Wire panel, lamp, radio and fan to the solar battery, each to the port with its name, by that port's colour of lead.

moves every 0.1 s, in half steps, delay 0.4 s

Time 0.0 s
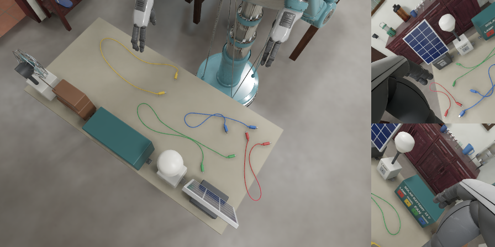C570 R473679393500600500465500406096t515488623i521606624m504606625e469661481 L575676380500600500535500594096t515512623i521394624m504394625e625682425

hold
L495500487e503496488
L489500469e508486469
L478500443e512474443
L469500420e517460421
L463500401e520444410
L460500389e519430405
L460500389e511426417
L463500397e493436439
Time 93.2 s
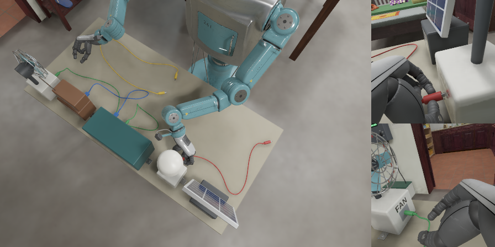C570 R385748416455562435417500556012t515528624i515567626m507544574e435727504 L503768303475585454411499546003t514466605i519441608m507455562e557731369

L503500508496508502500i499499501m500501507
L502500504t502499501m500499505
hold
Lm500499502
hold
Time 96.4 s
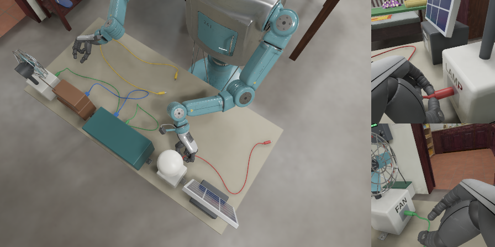C570 R385747416455561435417500556012t515528624i515567626m507544574e435727504 L505768305471582451414501551000t517462604i519447606m507455563e563737369

Lt501505502i499492501m500503506
L500502500t500510502i498487502m499501510
L500502500t500509501i498486502m499500509
Lt500508502i499491501m500499507
Lt500503500i500497500m500499505
Li500501500
L502498502m500499503
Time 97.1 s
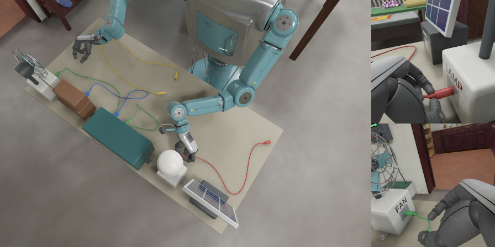C570 R385748416455561435417500556012t515528624i515567626m507544574e435727504 L504768305471582451414501552006t517468606i518438607m506457570e563738369

L507486509
L514472518502502500500m500499501
L531458526504504496500m500500499
L549454530511508493500m500500498
L568464524517514488500m500500498
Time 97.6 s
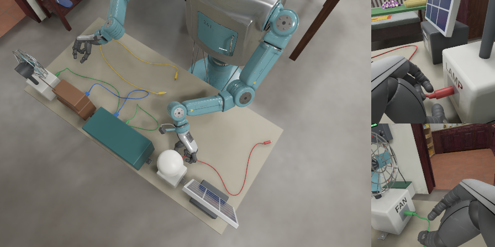C570 R385748416455562435417500556012t515528624i515567626m507544574e435727504 L505768306471582451414501552013t517473606i517433608m506457576e564738369

L578474519522520484500e542536517
L591480516526524481500i500499500e511560566
L603482516529524475500e484560587
L615486515527524471500e475542578
L617494517528526469500e479526562
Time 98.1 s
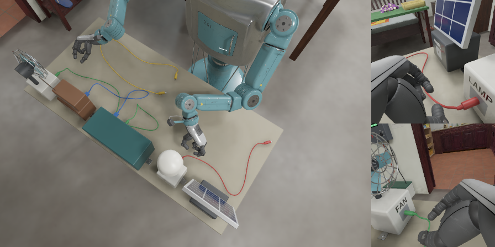C570 R385748416455561435417500556012t515528624i515567626m507544574e435727504 L515759312472587459418501557013t517473606i517434608m506456575e573741367

L615500517528528469500e489518545
L613504519526528467500e501514530
L611512518522526464500e518516520
L609520518520526464500e536520518
L609526518520528464500e550524518
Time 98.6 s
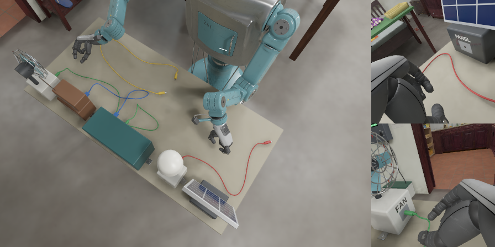C570 R385748416455561435417500556012t515528624i515567626m507544574e435727504 L543755317486598488433500575014t517473606i517433608m506456575e572753384

L606530520518528464500
L598532519516524466500
L589528518514522469500
L571522514509518475500
L551516512506514483500e558506519
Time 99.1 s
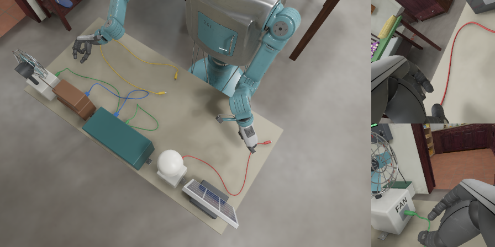C570 R385748416455561435417500556012t515528624i515567626m507544574e435727504 L574759323516598508454500589014t517473606i517433608m506456575e579758391

L531510508503508488500e545502509
Le522500502
L502502500
hold
hold
